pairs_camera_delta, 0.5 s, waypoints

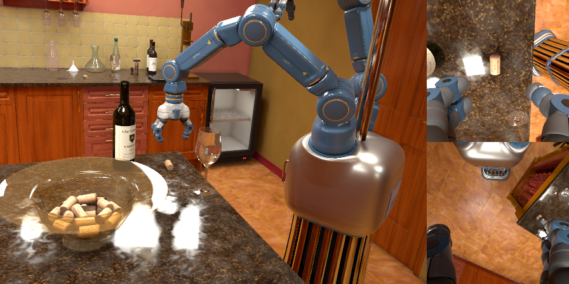R 242 -444 1405, -9 94 33, -57 23 -79, 115, tips 0 -72 116, 15 70 117, -15 70 117. L -140 -25 1379, -8 94 33, 93 -5 37, 69, tips 0 47 116, 15 -45 117, -15 -45 117. Camera 576, 9 -94 -33

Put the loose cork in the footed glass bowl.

R: position x=+0 y=+0 z=+0 | L: position x=-11 y=+15 z=+11 rotation rx=-0.3 ry=+1.2 rz=+0.9 grip=+1 thumb thumb_x=+0 thumb_y=+0 thumb_z=+0 index index_x=+0 index_y=+0 index_z=+0 middle middle_x=+0 middle_y=+0 middle_z=+0
